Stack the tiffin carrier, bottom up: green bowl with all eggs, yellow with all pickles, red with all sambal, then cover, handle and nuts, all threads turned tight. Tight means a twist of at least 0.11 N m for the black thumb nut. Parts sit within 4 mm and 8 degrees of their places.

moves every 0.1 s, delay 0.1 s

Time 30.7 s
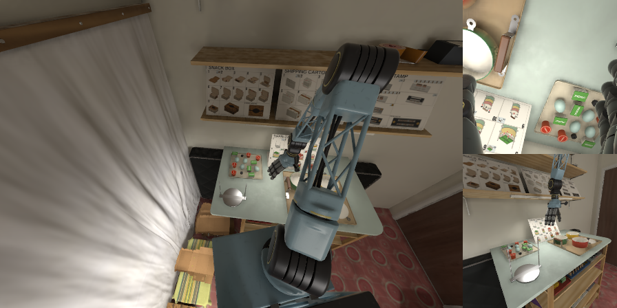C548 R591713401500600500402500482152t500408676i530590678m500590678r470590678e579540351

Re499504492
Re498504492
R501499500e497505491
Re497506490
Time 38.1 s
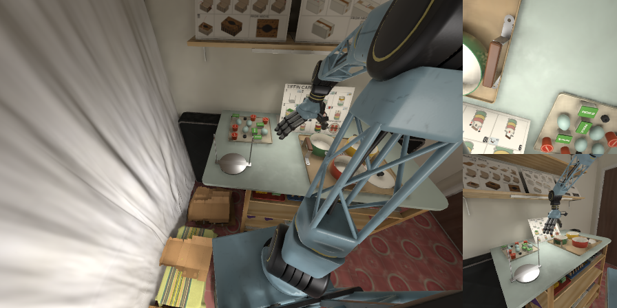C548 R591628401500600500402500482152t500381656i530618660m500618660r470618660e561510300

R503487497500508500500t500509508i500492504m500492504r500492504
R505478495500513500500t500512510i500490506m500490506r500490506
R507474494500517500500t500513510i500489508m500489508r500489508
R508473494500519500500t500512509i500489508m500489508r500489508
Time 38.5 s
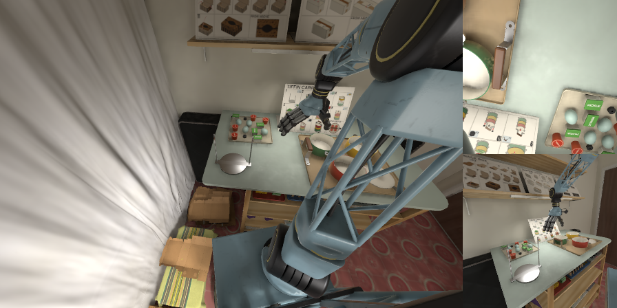C548 R592622399500600500400500496152t500389664i530610665m500610665r470610665e560509298

R509474493500519500500t500510507i500488508m500488508r500488508
R511475494499519500500t500505503i500497502m500497502r500497502
R512475495499519500500t500501501
R513476496499518500500t500502501i500499501m500499501r500499501
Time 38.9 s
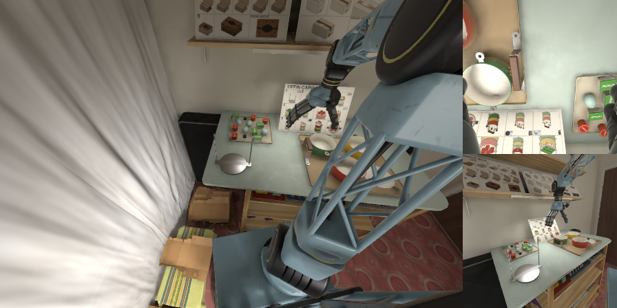C548 R596611397500600500403500524152t500399671i530600672m500600672r470600672e558508293

R514477496500518500500t500503502i500498501m500498501r500498501
R516479497500519500500t500513506i500493504m500493504r500493504
R518481498500519500500t500501501i500498501m500498501r500498501
R520483500499519500500t500502501
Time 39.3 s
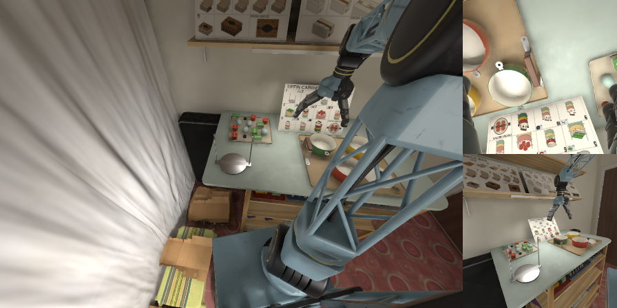C548 R603601395500600500413500549152t500405674i530597674m500597674r470597674e558507291

R523485501499519500500t500507503i500497501m500497501r500497501
R526488503500519500500t500499499i500501499m500501499r500501499
R529491505500519500500t500496498i500500501m500500501r500500501
R531496506500519500500i500501500m500501500r500501500
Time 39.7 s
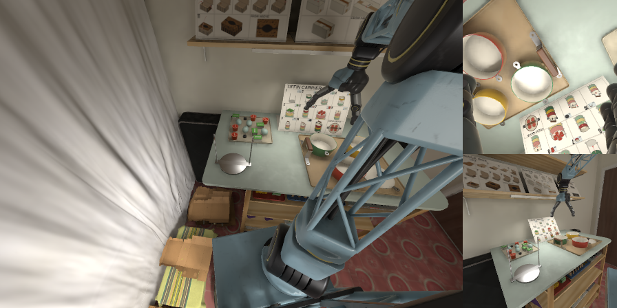C548 R614595396500600500432500574152t500405674i530597674m500597674r470597674e561509295

R532501508500519499500
R531506510500518499500
R529510510500518500500
R527515511500519500500
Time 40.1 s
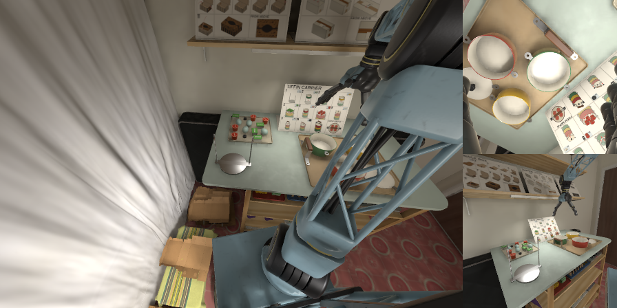C548 R625596399500600500452500588152t500402673i530596675m500596675r470596675e565510301

R524517510500519499500
R519520510500519499500
R516522510501519499500
R513523509501519500500
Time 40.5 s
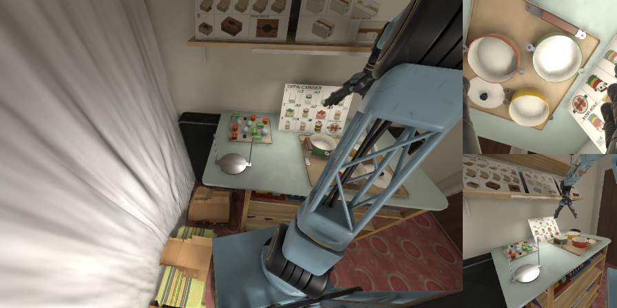C548 R635604404500600499478501598152t500401672i530596675m500596675r470596675e571514309

R511524508500518500500
R508524508500518499500
R507526508500519499500
R505526508501519500500
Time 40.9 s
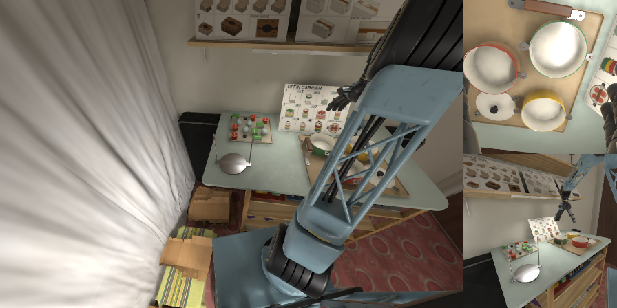C548 R639615408500600499509501600152t500401672i530596675m500596675r470596675e574518317

R504526508501519500500
R503526507500519499500
R502527507500518499500
R501529507500518500500
